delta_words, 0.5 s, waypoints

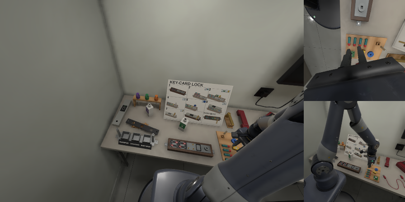R 461 628 237, 0 100 0, -23 0 97, 21. Base. Camera 768, 0 73 68, 100 0 0

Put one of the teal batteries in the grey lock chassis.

R right 8 down 86 near 31 cw 23 B500500500
